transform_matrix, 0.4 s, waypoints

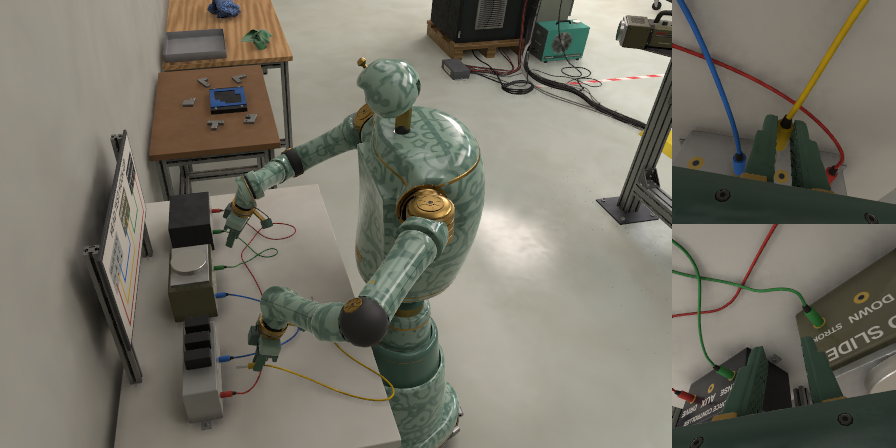R 496 -154 138, 32 -16 -93, 44 90 0, 32. L 464 258 63, 33 -2 -94, 5 100 0, 13. Base. Camera 448 1174 1180, -16 -78 -61, -98 20 0
right matrix: -0.840 0.438 0.320 0.496 0.409 0.899 -0.156 -0.154 -0.356 0.000 -0.935 0.138; gripper: 0.032
left matrix: -0.943 0.046 0.329 0.464 0.044 0.999 -0.016 0.258 -0.329 0.000 -0.944 0.063; gripper: 0.013
base: 0.000 0.000 0.000

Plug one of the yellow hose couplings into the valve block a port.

right matrix: -0.840 0.438 0.320 0.495 0.410 0.899 -0.155 -0.154 -0.355 0.001 -0.935 0.138
left matrix: -0.941 0.008 0.339 0.476 0.007 1.000 -0.003 0.256 -0.339 0.000 -0.941 0.059; gripper: 0.000
